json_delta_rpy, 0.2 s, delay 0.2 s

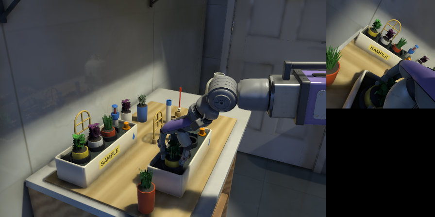R 607 273 99, -2 6 -100, 99 12 -2, 37, tips 16 18 122, 24 71 123, 6 70 123, -8 29 64, -17 31 56. Camera 230 766 519, 59 -70 -41, -75 -66 3

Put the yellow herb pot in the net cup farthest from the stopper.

{"arm": {"position": {"x": -0.3, "y": -0.2, "z": 0.3}, "grip": 0.43, "thumb": {"thumb_x": 0.8, "thumb_y": -1.0, "thumb_z": 0.1}, "index": {"index_x": 0.0, "index_y": 1.0, "index_z": 0.1}, "middle": {"middle_x": -0.7, "middle_y": 1.0, "middle_z": 0.1}}}
